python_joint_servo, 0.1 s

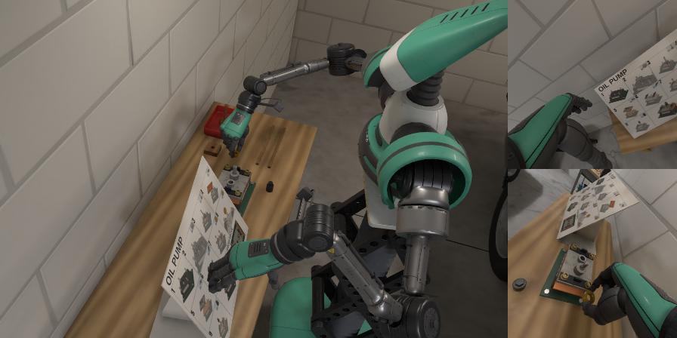R joints 47 61 -59 104 87 -54 -33, 450 -184 114, 0 0 -100, 43 90 0, 10, tips 15 30 124, 15 65 125, 7 45 63, -10 43 56, -22 41 51. L joints 2 56 41 118 66 -101 4, 373 465 342, 0 0 -100, -100 0 0, 96, tips 15 12 123, 21 -106 124, 4 -106 125, -13 -107 122, -28 -104 102. Torso joints 371. Base. Camera 390 1023 1132, 0 -74 -67, -99 -9 11
right.servo_j([0.824, 1.067, -1.033, 1.821, 1.527, -0.934, -0.574])
right.gripper.move(0.010)
right.move_thumb(0.015, 0.030, 0.124)
right.move_index(0.015, 0.065, 0.125)
right.move_middle(0.007, 0.045, 0.063)
right.move_ring(-0.010, 0.043, 0.056)
right.move_little(-0.022, 0.041, 0.051)
left.servo_j([0.028, 0.985, 0.716, 2.055, 1.152, -1.766, 0.067])
left.gripper.move(0.096)
left.move_thumb(0.015, 0.012, 0.123)
left.move_index(0.021, -0.106, 0.124)
left.move_middle(0.004, -0.106, 0.125)
left.move_ring(-0.013, -0.107, 0.122)
left.move_little(-0.028, -0.104, 0.102)
torso.move(0.371)
base.move(0.000, 0.000, 0.000)

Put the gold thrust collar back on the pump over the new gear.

right.servo_j([0.878, 1.006, -1.034, 1.890, 1.453, -0.986, -0.416])
right.gripper.move(0.000)
right.move_thumb(0.016, 0.041, 0.121)
right.move_index(0.017, 0.055, 0.122)
right.move_little(-0.021, 0.041, 0.052)
